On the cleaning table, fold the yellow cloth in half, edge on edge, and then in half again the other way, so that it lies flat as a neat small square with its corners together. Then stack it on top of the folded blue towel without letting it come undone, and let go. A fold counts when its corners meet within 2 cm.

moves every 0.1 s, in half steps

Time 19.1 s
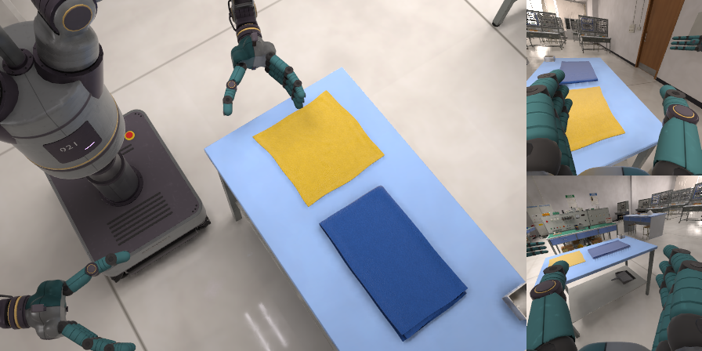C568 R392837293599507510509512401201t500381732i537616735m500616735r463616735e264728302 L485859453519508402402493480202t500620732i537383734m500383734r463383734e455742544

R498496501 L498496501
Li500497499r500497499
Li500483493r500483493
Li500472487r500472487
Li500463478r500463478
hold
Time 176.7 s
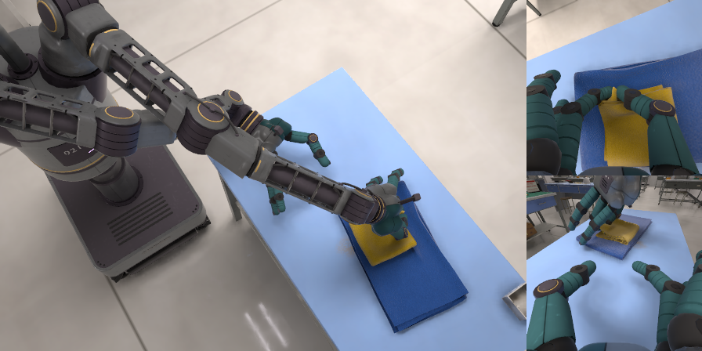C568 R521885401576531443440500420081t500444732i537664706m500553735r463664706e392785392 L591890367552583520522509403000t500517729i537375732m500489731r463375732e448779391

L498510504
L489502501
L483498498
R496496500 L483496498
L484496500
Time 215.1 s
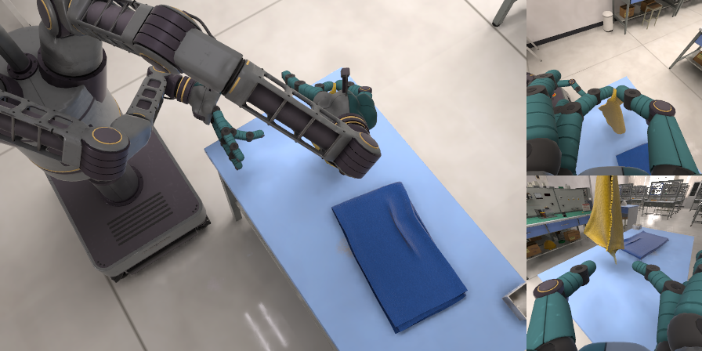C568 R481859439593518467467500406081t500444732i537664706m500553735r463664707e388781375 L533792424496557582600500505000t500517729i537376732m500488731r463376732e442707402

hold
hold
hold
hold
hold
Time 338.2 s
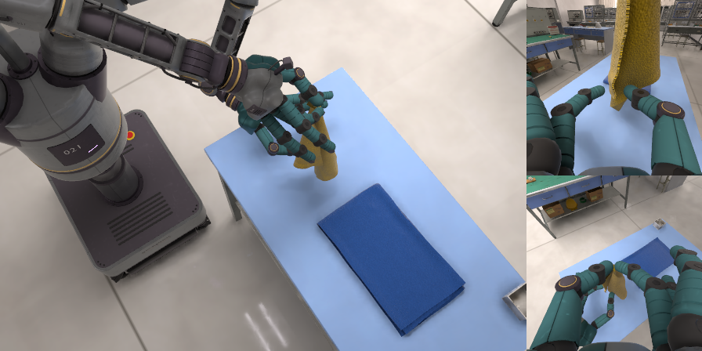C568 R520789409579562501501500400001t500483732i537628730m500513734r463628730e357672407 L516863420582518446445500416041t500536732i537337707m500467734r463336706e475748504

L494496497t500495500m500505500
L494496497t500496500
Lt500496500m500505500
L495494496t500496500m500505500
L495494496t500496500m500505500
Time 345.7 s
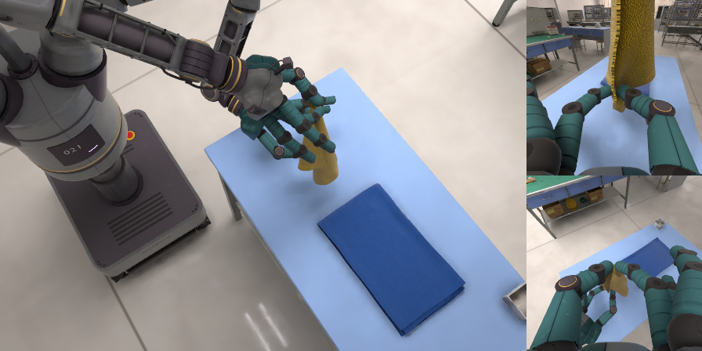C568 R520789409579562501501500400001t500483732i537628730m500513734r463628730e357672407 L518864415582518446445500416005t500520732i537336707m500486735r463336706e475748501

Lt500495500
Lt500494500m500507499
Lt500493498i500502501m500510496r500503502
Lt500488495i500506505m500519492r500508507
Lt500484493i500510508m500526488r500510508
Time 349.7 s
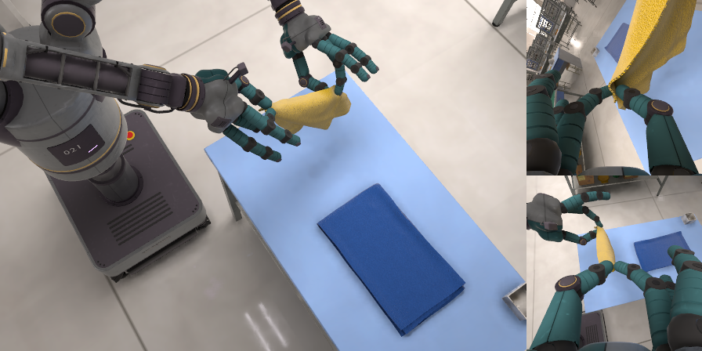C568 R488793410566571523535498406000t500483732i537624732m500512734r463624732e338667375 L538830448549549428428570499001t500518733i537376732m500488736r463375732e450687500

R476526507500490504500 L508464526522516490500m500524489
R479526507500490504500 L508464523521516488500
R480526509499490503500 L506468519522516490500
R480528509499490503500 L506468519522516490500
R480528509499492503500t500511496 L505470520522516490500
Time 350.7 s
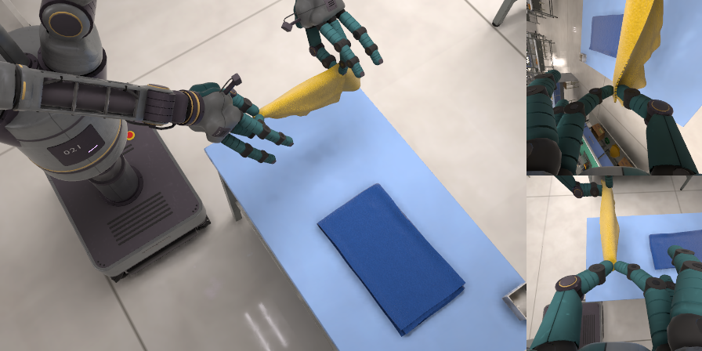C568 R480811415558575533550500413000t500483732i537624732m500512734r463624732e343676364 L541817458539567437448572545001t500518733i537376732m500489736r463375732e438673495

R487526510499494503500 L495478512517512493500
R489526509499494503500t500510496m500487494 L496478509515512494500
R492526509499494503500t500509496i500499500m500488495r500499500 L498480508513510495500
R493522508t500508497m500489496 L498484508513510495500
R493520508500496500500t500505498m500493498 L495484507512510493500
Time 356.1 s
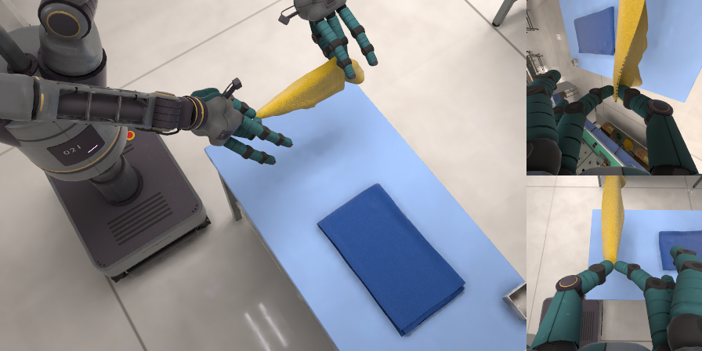C568 R477822420553577535555500417001t500484732i537629730m500513735r463628730e348682362 L539814463535577446458564565001t500518733i537376732m500489736r463375732e432668493

R487532521498500504500i500499500m500491497 L486526512519500512500
R488540516497500502500m500492497 L490530510522500515500
R498544501497500502500t500507497i500498500m500491496r500499501 L499538494521500513500
R510546481t500506497 L513544474520500511500
R518548467t500507497i500499501m500490496r500498501 L524546461517500509500
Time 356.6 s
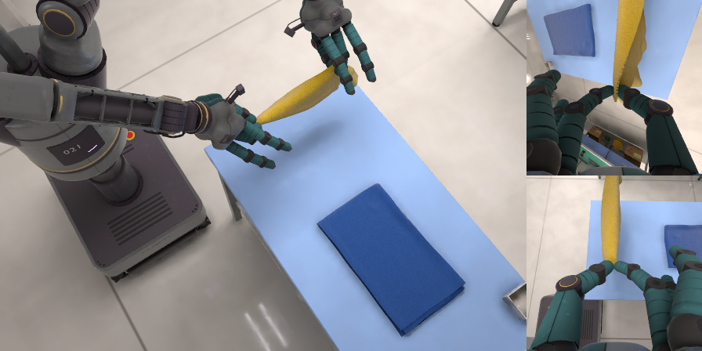C568 R477835420551579534555500417000t500484732i537626731m500512734r463627731e355687364 L540826461525588460452547574001t500518733i537376732m500489736r463375732e437670486

R522548458t500508496i500499501m500488495r500498501 L526546453514500508500
R524544457t500510496i500498501m500487494r500498501 L526544453513500506500
R522542458m500485494 L526542453512500505500e546540451
R522540458t500511495m500484493r500499500 L528540452511500503500
R525540456r500499500 L528540452510500501500
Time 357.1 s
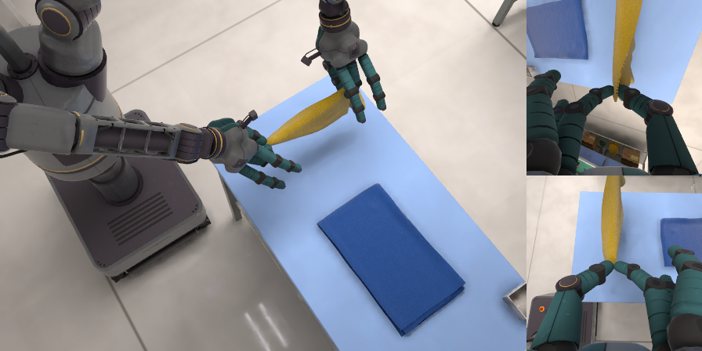C568 R485848408551579534556500417000t500484732i537624732m500512734r463625732e360700356 L548839449518594470449535579001t500518733i537376732m500489735r463375732e449680473

R526538453 L529538449507500500500e538550430
R527536450 L530536448507500500500
R527534450 L529534446505500501500
R529532449 L530534448505500501500e533556433
R528530452 L531532450504500500500e528558429
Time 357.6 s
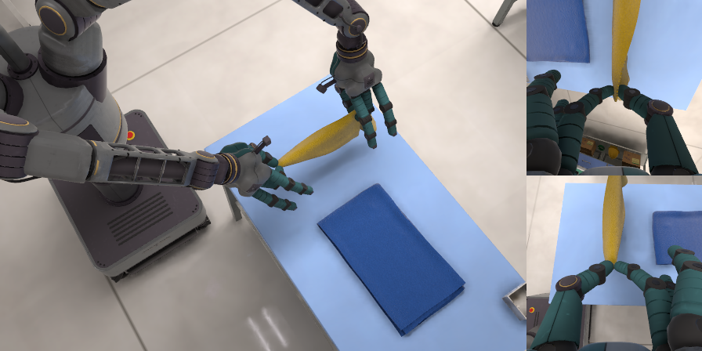C568 R492857396551579535556500417000t500484732i537624732m500512734r463624732e364714349 L556849436515596475448529580001t500518733i537376732m500489735r463375732e458693455

R528530452 L530530448503500498500
R524526454 L526526453503498498500
R523520459e510552485 L526522457
R521516460e511550487 L525518458502500499500
R521516460e512546493 L524518461
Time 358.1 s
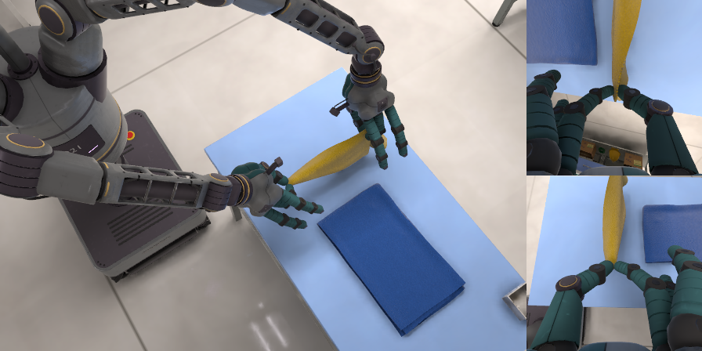C568 R501866383551579535556501417000t500484732i537624732m500512734r463624732e366727345 L565857422513597478447526581001t500518733i537376732m500489735r463375732e462706442

R523514459t500510496i500499500m500486494e514546497 L525516458501500497500
R521516460t500509497m500488495 L524518461501500497500
R519512464t500508497m500489496r500499500 L520514466
R513508474t500506498i500501500m500493497r500500501 L515508473
R506502487i500502500m500492497r500501499 L505502485
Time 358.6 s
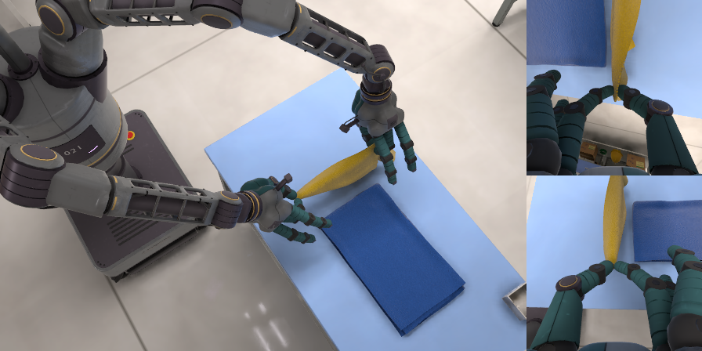C568 R506870374551579535556501417001t500484732i537624732m500512734r463624732e368737344 L571862413513597479447525581001t500518733i537376732m500489735r463375732e465716436

Ri500503499r500503499
Rm500492497
Ri500502499r500503499 L497492502
Ri500502499
Rr500501499
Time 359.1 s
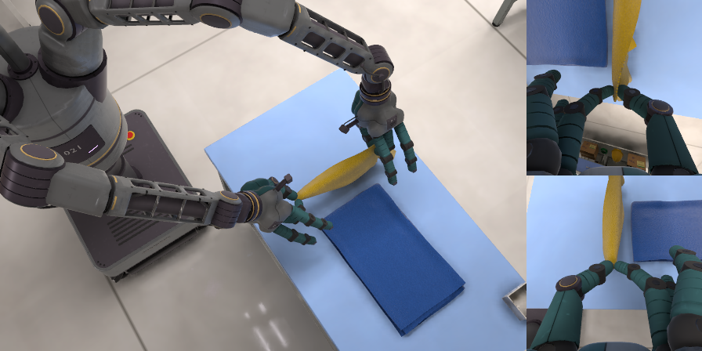C568 R507870374552579534555500417001t500484732i537627731m500513734r463627731e368737344 L571862413514597478448526581001t500518733i537376732m500489735r463375732e465716436

hold
L498494501
hold
L498494501
hold
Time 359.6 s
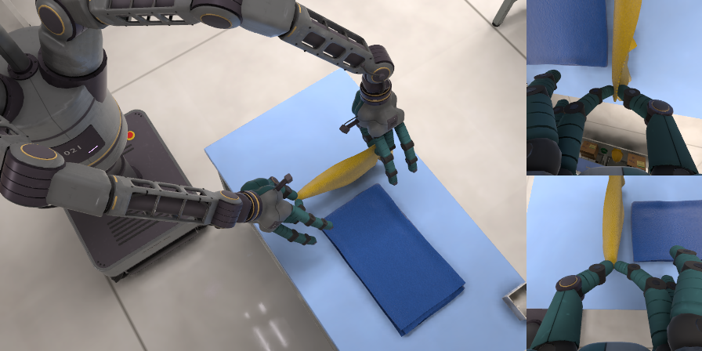C568 R507870374552579534555500417001t500484732i537628731m500513734r463628730e368737344 L571862413514597478448526581001t500518733i537376732m500489735r463375732e465716436

hold
hold
hold
hold
hold
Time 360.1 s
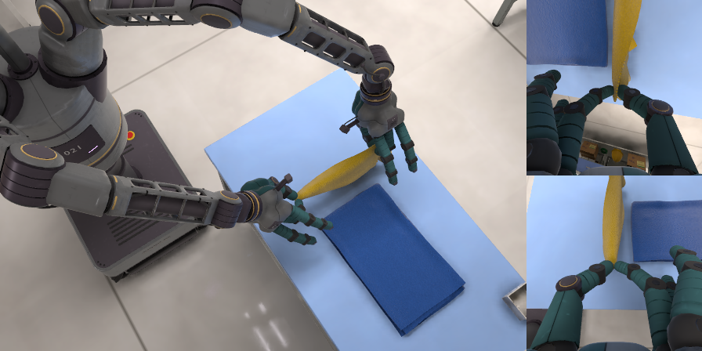C568 R507870374552579534555500417001t500484732i537628731m500513734r463628730e368737344 L571862413514597478448526581001t500518733i537376732m500489735r463375732e465716436

hold
hold
hold
hold
hold
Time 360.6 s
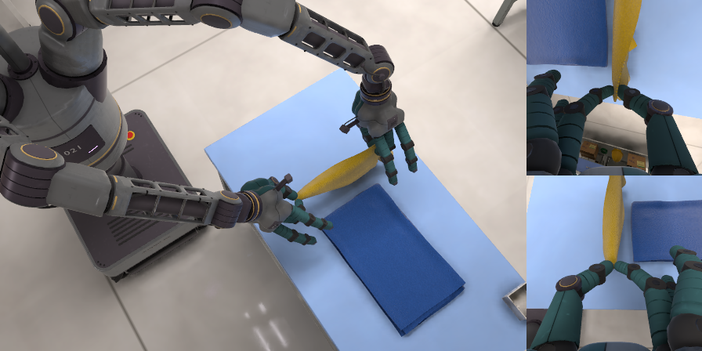C568 R507870374552579534555500417001t500484732i537628731m500513734r463628730e368737344 L571862413514597478448526581001t500518733i537376732m500489735r463375732e465716436

hold
hold
hold
hold
hold
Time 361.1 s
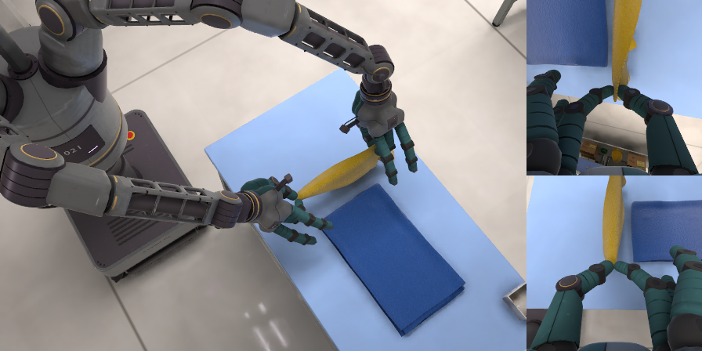C568 R507870374552579534555500417001t500484732i537628731m500513734r463628730e368737344 L571862413514597478448526581001t500518733i537376732m500489735r463375732e465716436

hold
hold
hold
hold
hold
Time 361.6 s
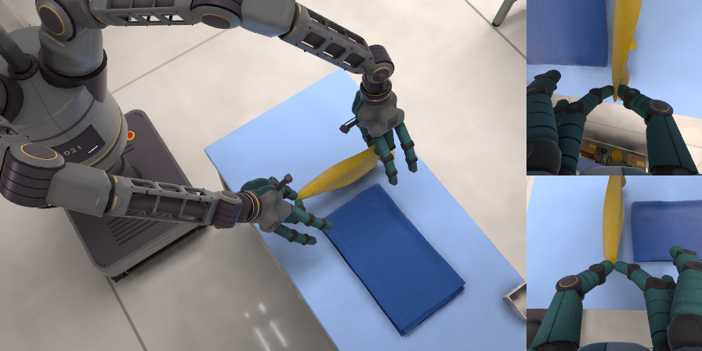C568 R507870374552579534555500417001t500484732i537628731m500513734r463628730e368737344 L571862413514597478448526581001t500518733i537376732m500489735r463375732e465716436

hold
hold
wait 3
L498492501t500486494m500521491r500501501
Lt500489495i500501500m500516493
L497490502t500491496m500513495
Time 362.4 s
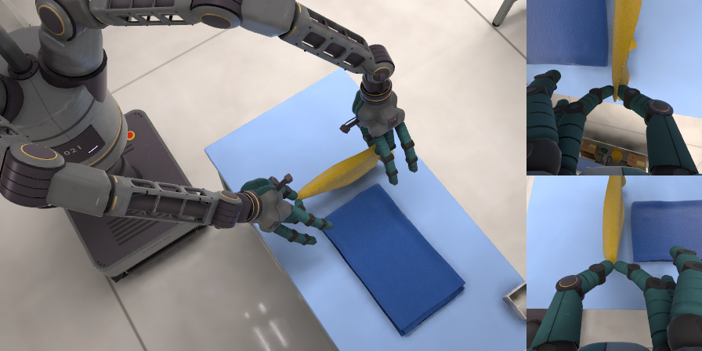C568 R507870374552579534555500417001t500484732i537628731m500513734r463628730e368737344 L572862413514597478448526581001t500518733i537376732m500489735r463376732e465716436

L496488500t500492497i500499500m500511496
Lt500493497i500495498m500509496r500496498
Lt500494498i500490496m500508497r500491495
Li500487493m500507498r500486493
Lt500495498i500485492r500485492
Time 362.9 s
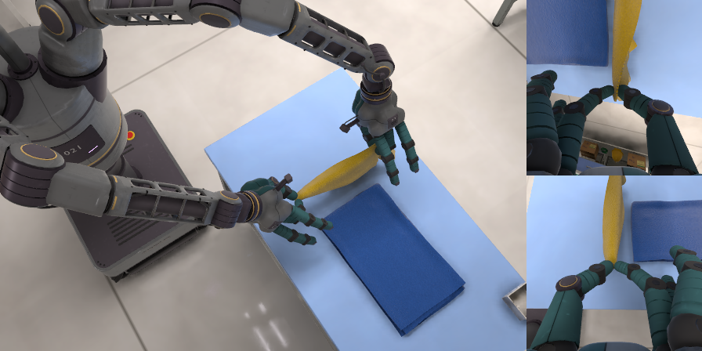C568 R507870374552579534555500417001t500484732i537628731m500513734r463628730e368737344 L571861413514597478448526581002t500519733i537367728m500489736r463368728e465715436

Li500486492m500506498r500486492
R495494503 L495492503i500488492r500488492
R492484509 L490484510i500490493r500490493
R487474517 L486474520499500498500t500495498i500492494m500505498r500491494
R480460525 L478460531496500498500i500494496r500493495
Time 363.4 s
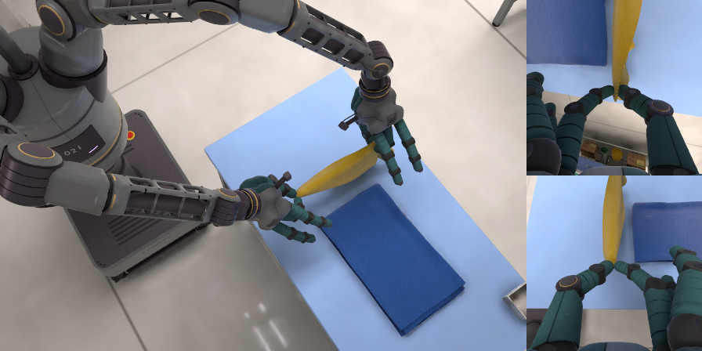C568 R506869375552579534555500417001t500484732i537628731m500513734r463628730e368734344 L571860414514597478448526581002t500519733i537350718m500489736r463350718e464712437

R477452532 L473450538496500498500i500495497e490458535
R474448535m500491497 L471446542495500499500i500497498r500497498
R474448535r500499501 L471448542495500499500i500498498r500498498
R474450535t500507497i500498501m500490496r500498501 L470450545495500499500r500498499
R475450537t500509496m500488495r500497501 L471450542495500499500r500499499
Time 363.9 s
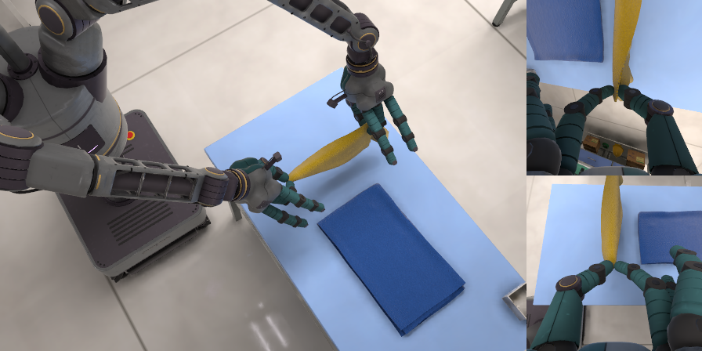C568 R500856385552578533555499416000t500484732i537628731m500512735r463627731e364719346 L563847425518595473449533580002t500519733i537344713m500488736r463343713e458696448

R473450538i500497501m500487494 L470450545496500500500
R473452541t500511496i500498501m500485494r500499501 L468450546496500500500r500498498
R471454542t500511495m500484493r500499501 L468452546495500499500i500499500
R468454546 L468454548495500499500e481468548
R468454546 L469454550495500499500
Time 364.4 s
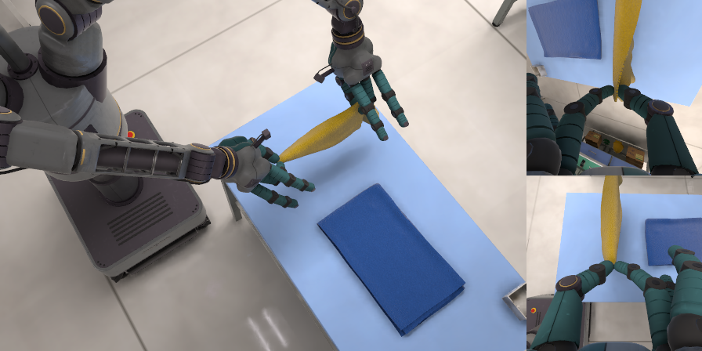C568 R493844395552578533555499416000t500484732i537625732m500512734r463625732e360705351 L556835437522593469450538578002t500519733i537341711m500488736r463344714e450683461

R468456548i500499500 L469454550494502497500i500498498
R469458547 L466456549494502497500
R468456546 L465458548493500500500
R467456547 L466458549493500500500
R467458547 L466458549493500500500
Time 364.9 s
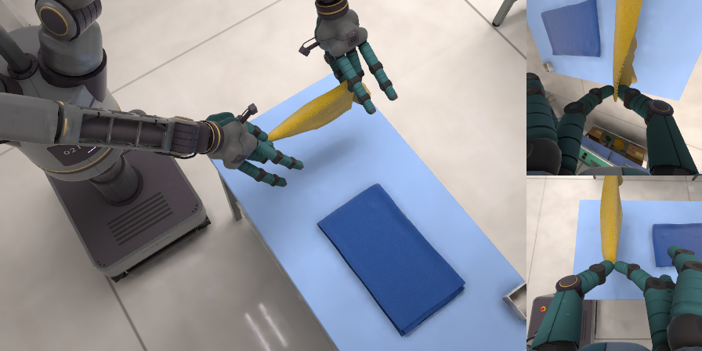C568 R485833408552578533555499416000t500484732i537624732m500512734r463625732e355692358 L547824450525589463452545575002t500519733i537343713m500488736r463343713e441673473

R469458547 L468458548494500497500
R472460544501498502500 L470460545494500497500
R475468537 L475466537495500499500
R480476525 L481474527
R489486513 L489486513
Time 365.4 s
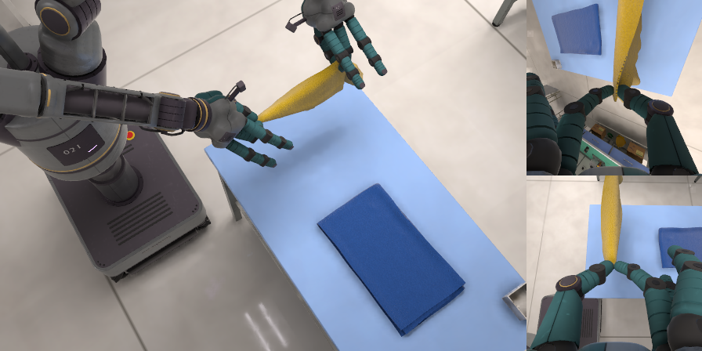C568 R478824418552579533555499416000t500484732i537624732m500512734r463625732e350682365 L541815460528587458453550573002t500519733i537343713m500488736r463343713e433666482

Rt500508497m500489496r500499500
Rt500505498m500493497
Ri500502500r500502499 L498496501500500500500
Ri500503499r500503499
R495494503i500503499r500504498
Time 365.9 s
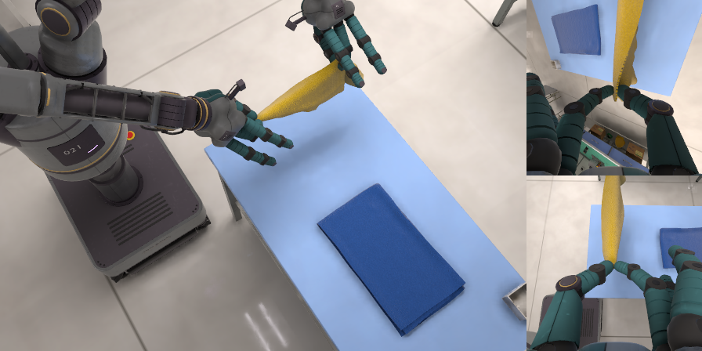C568 R478824419551579534555500417001t500484732i537626732m500513734r463625732e350682365 L541815461527587459453550573002t500519733i537343713m500488736r463343713e433666482

hold
hold
Ri500501499
Rr500501500 L495496499
hold
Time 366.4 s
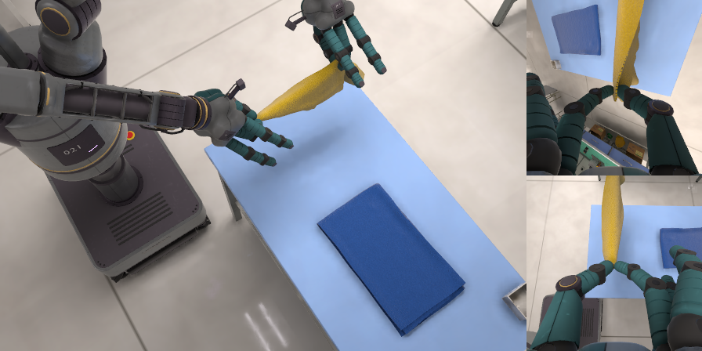C568 R478824419551579534555500417001t500484732i537627730m500513734r463628730e350682365 L540815461527587459453550573002t500519733i537343713m500488736r463343713e433666482

R496496500i500501500
hold
hold
hold
hold
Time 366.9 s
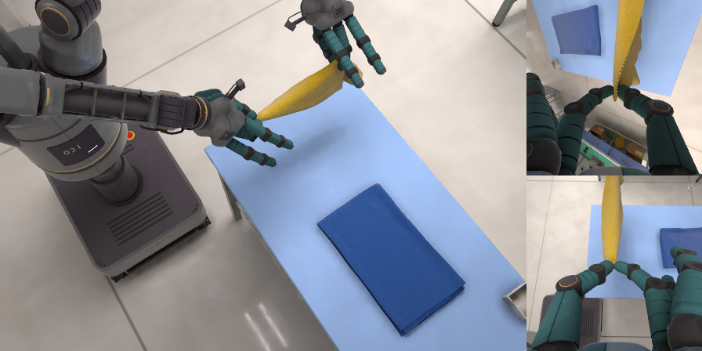C568 R478824419551579534555500417001t500484732i537629730m500513734r463629730e350682365 L540815461527587459453550573002t500519733i537343713m500488736r463343713e433666482

hold
hold
hold
L498494501t500493497m500511495
L498490501t500488495i500500499m500518492r500500499
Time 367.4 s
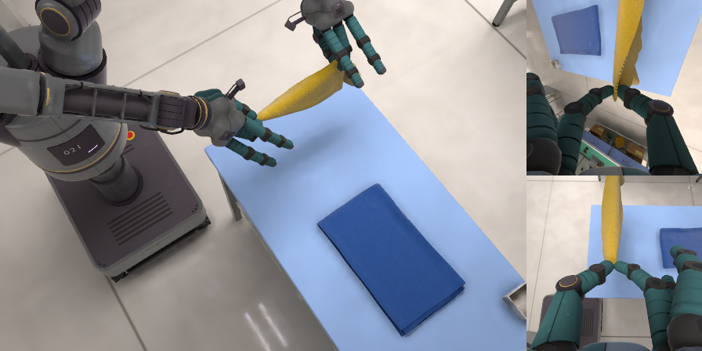C568 R478824419551579534555500417001t500484732i537629730m500513734r463629730e350682365 L540815461527587459453550573002t500519733i537343713m500488736r463343713e433666482

L497488502t500482492i500504503m500526487r500504503
L496486500t500481492i500507506m500528486r500507506
Li500506504r500506504
Li500505503r500505503
Li500505503r500505503
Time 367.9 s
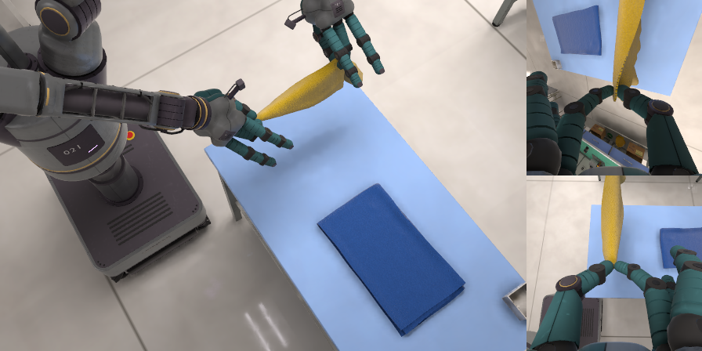C568 R478824419551579534555500417001t500484732i537629730m500513734r463629730e350682365 L540813461527587459453550573001t500518732i537355722m500489735r463355722e432666482

Li500508505r500508505
Li500509505r500509505
R496498500 L496492500i500508505
R498508501502500496500 L495484499497500499500i500506503r500506503
R503518501506500490500 L494476494i500506503r500506503
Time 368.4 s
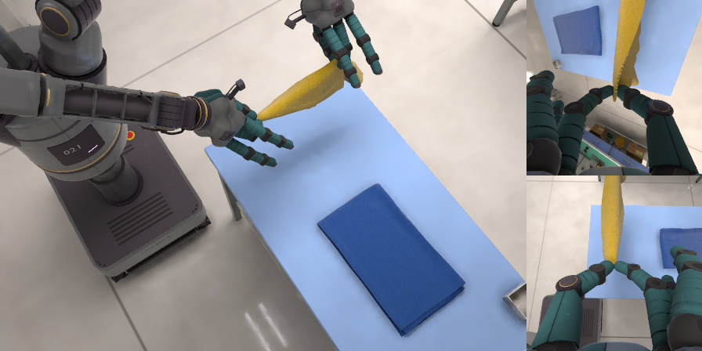C568 R478825419552578534555500417001t500484732i537629730m500513734r463629730e350683363 L540812460527586458453550573001t500518732i537365728m500489735r463365728e431665482

R505526501508500486500t500506498i500499500m500491497r500499500 L492470491497500499500i500504502r500506503
R506528499510500485500t500507497i500498501m500490496r500498501 L490468487498500497500i500504502r500506502
R505532501512500484500t500508496i500497501m500488495r500497501 L489464488498502497500i500504501r500505502
R509532504512500481500t500509496m500487494 L486462487496502498500i500503501r500504502
R512534505514500480500t500510496i500498501m500485494r500498501 L486460487495500499500i500503501r500503501
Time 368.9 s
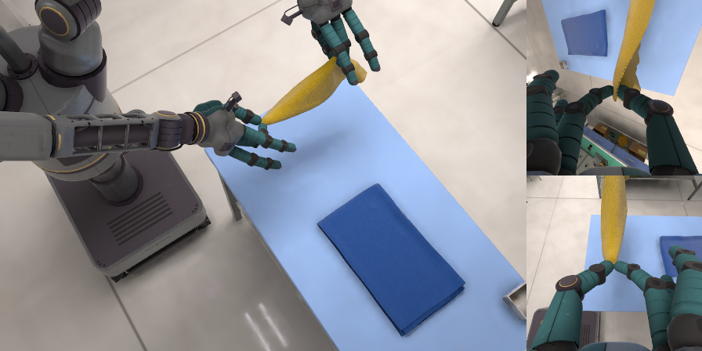C568 R481833419561568540555499417000t500484732i537626731m500512734r463626731e351700345 L538805457529585456454553572001t500518732i537373731m500489736r463374732e425661484

R514536504514500480500t500511495m500484493 L486460483i500503501
R516538504516502479500 L483460482496500498500
R517536506517502477500i500499500 L482462480496500498500
R518534508517500477500r500499500 L477464481495502499500
R523532508515500478500 L476464479495502499500
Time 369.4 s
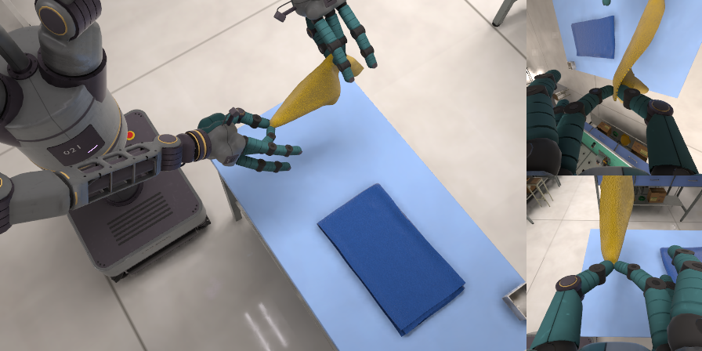C568 R487843422572552547555499416000t500484732i537624732m500512734r463625732e349736325 L534795452531583453455556570001t500518732i537376732m500489736r463376732e417657487

R526530508515502478500 L476466479495500499500
R524528509515502478500 L476470479495500499500
R521524509516502479500 L475470477
R521522509514502480500 L474474478496502498500
R521520509512502481500 L477476481496502498500
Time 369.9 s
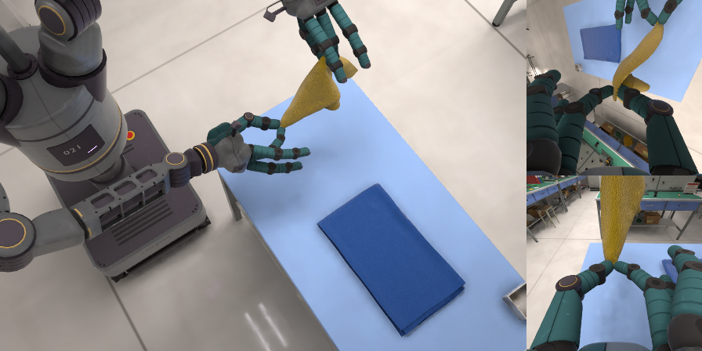C568 R494851424579534552555500416000t500484732i537624732m500512734r463624732e342777318 L529788446533580451456559568001t500518732i537376732m500489736r463376732e409653491

R521518509511502482500 L477480483
R518516508510504485500 L482482485496500500500
R515510505509504488500 L483486487
R506504503 L489490493
R500500500502502496500
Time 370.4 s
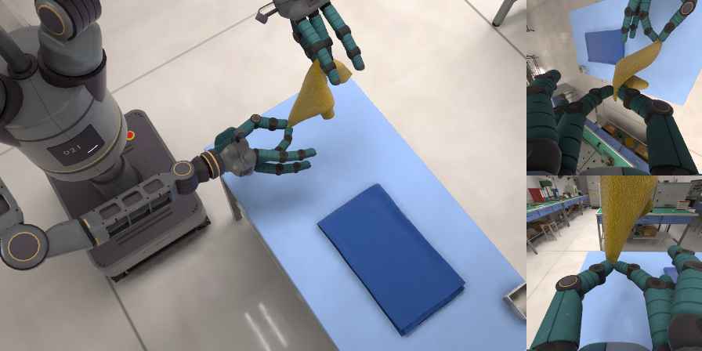C568 R499855426582521553554500416000t500484732i537624732m500512734r463624732e336806323 L525785442534579449457561566001t500518732i537376732m500489736r463376732e404652493

L497494502
Rt500510496m500486494
Rt500506498i500499501m500491497r500499501
Rt500505498i500501500m500493497r500501500
Ri500502499r500502499
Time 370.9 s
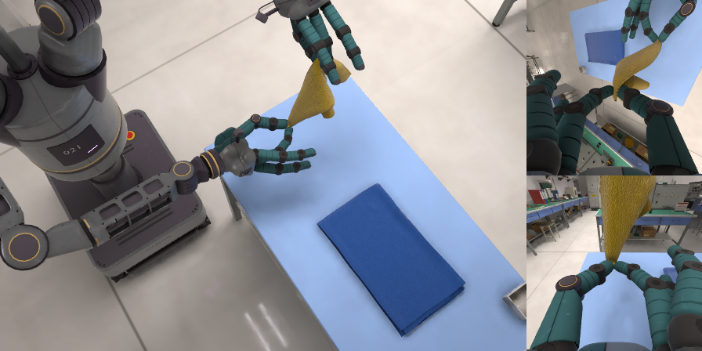C568 R499855426582521553554500416000t500484732i537624732m500512734r463624732e335807323 L525785442533579449457561566001t500518732i537376732m500489736r463376732e404652493

Ri500503499r500503499 L497494502
Ri500503499m500492497r500503499
L497494502499500498500
Rr500501499
hold
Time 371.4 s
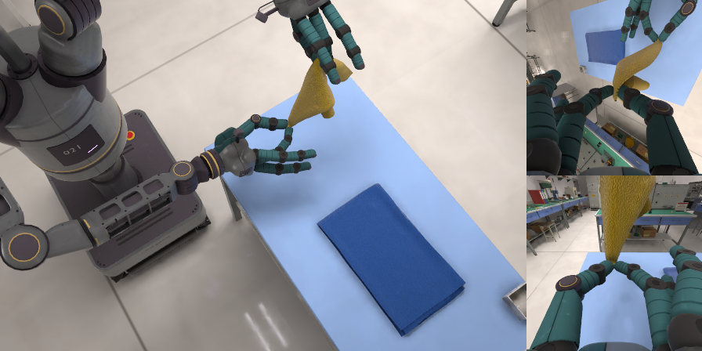C568 R499855426582521553554500416001t500484732i537628731m500513734r463628731e335807323 L525785442534579448457562566001t500518732i537376732m500489736r463376732e404652493

Ri500501499r500502499
Rt500502498i500511494m500497498r500512494 L496496500
Rt500495500i500524486m500505500r500522487
Rt500492500i500528483m500510500r500522487
Rt500491500i500521485m500510500r500521485
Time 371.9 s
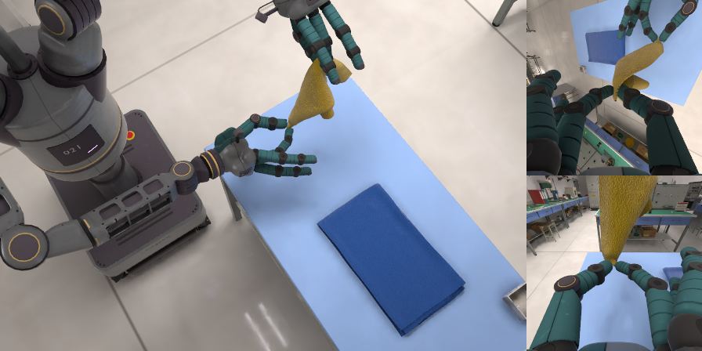C568 R499855426582521553554500416008t500480732i537650718m500517734r463647720e335807323 L525785442534579448457562566001t500518732i537376732m500489736r463376732e404652494

Rt500494500i500515488r500517487
hold
hold
Rt500496500m500504501
R496496500t500495500m500505501
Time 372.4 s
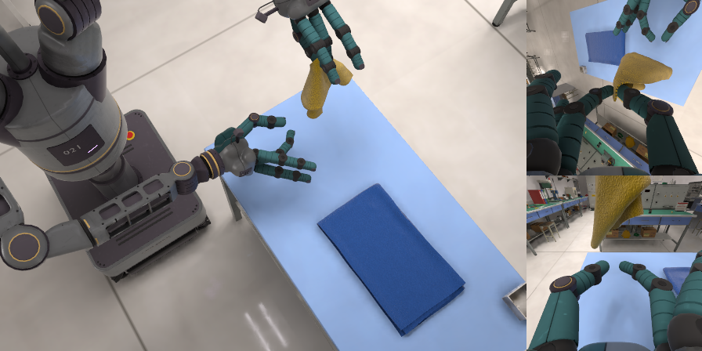C568 R499855426582521553554500416022t500474732i537665706m500524734r463664706e335807323 L525785442534579448457562566001t500518732i537376732m500489736r463376732e404652494

R495498499t500496500m500503500
R495498499t500493500m500507500
R493498500t500497500m500503500
R489500497t500493500m500507500
R487502494t500497500m500502500
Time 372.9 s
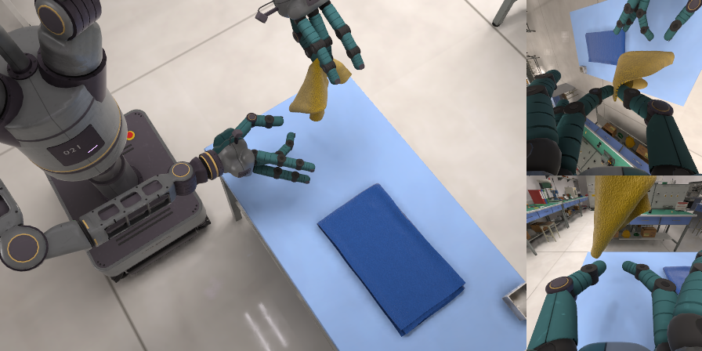C568 R498855426582521553554500416035t500467732i537665706m500530735r463664706e334808323 L525785442534579448457562566001t500518732i537376732m500489736r463376732e404652494

R486502492t500492500m500507500
R482502492t500490500m500510500
R473502485501500497500
R464502477
R453502474502500496500
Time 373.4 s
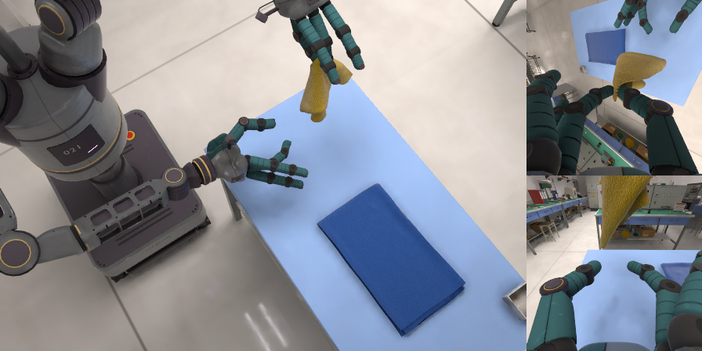C568 R492857422583520552553500415058t500455732i537665706m500542735r463664707e327811320 L525785442533579448457562566001t500518732i537376732m500489736r463376732e404652493

R449504471504498495500
R448506470504498495500
R451504470504498495500
R458502478504498495500
R469502483
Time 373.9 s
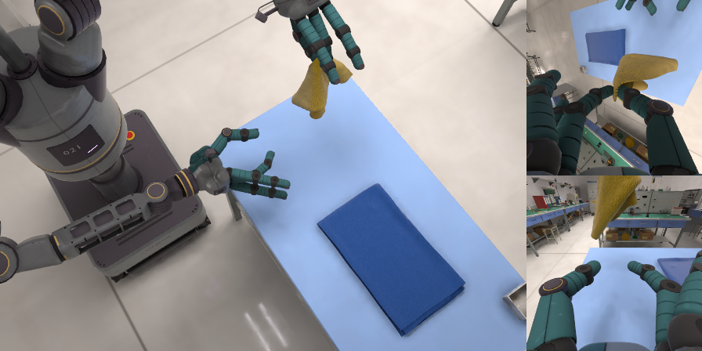C568 R480859414583515553554500416059t500455732i537665706m500543735r463664707e309822319 L525785442534579448457562566001t500518732i537376732m500489736r463376732e404652493

R483500491
R495498499502500499500
R498496501 L497496502
hold
hold
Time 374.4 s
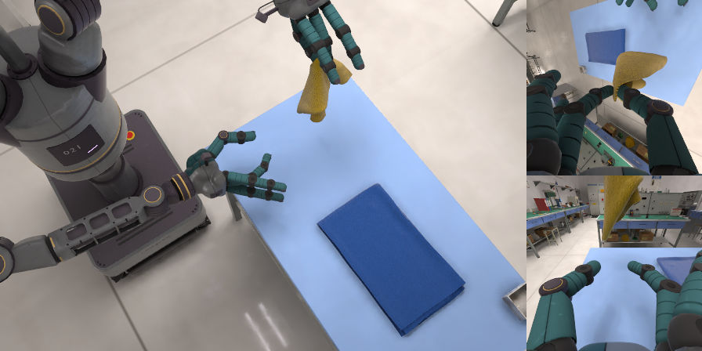C568 R478859413584514553553500416059t500455732i537665706m500543735r463664707e305825320 L525785442534579448457562566001t500518732i537376732m500489736r463376732e404652493

hold
hold
hold
hold
hold
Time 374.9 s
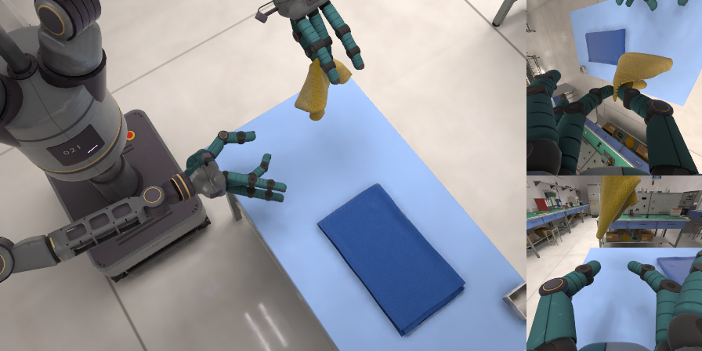C568 R478859413584514553554500416059t500455732i537665706m500543735r463664707e305825320 L525785442534579448457562566001t500518732i537376732m500489736r463376732e404652493

hold
hold
hold
hold
hold
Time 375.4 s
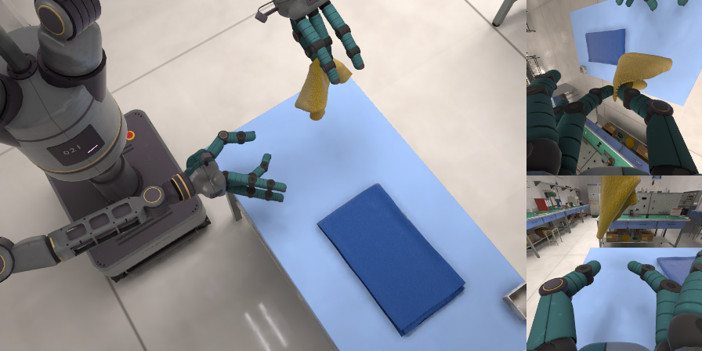C568 R478859413584514553554500416059t500455732i537665706m500543735r463664707e305825320 L525785442534579448457562566001t500518732i537376732m500489736r463376732e404652493

hold
hold
hold
hold
hold
